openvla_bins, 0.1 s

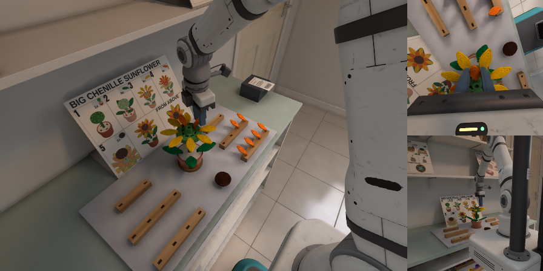R -12 -53 666, 4 67 74, 50 63 -60, 22. Base. Camera 644, 2 -70 -71

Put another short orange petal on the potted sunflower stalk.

128 129 129 128 128 128 0 128 128 128
